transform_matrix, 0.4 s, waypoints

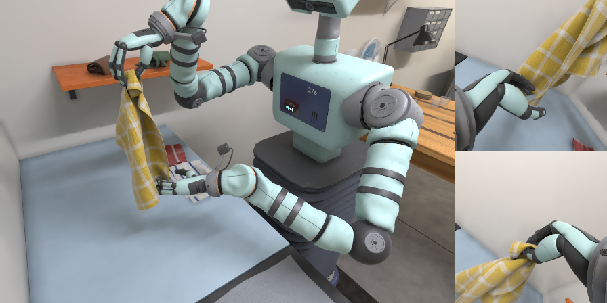R 584 -61 1231, 34 0 -94, 94 0 34, 0, tips 14 36 102, 18 48 104, 3 47 104. L 525 -37 977, 16 -96 -23, -98 -18 7, 41, tips 13 -13 105, 18 -66 105, 3 -66 105. Base. Camera 731 502 1414, -49 -69 -53, -82 57 3
right matrix: 0.002 0.941 0.339 0.584 1.000 0.000 -0.004 -0.061 -0.004 0.339 -0.941 1.231; gripper: 0.000; thumb: 0.014 0.036 0.102; index: 0.018 0.048 0.104; middle: 0.003 0.047 0.104
left matrix: 0.111 -0.981 0.157 0.525 -0.219 -0.178 -0.959 -0.037 0.969 0.072 -0.234 0.977; gripper: 0.041; thumb: 0.013 -0.013 0.105; index: 0.018 -0.066 0.105; middle: 0.003 -0.066 0.105
base: 0.000 0.000 0.000

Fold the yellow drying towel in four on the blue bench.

right matrix: 0.001 0.941 0.339 0.584 1.000 0.000 -0.004 -0.061 -0.004 0.339 -0.941 1.231; thumb: 0.014 0.041 0.100; index: 0.017 0.042 0.102; middle: 0.003 0.046 0.103
left matrix: 0.112 -0.981 0.157 0.528 -0.218 -0.179 -0.959 -0.057 0.969 0.074 -0.234 0.972; gripper: 0.040
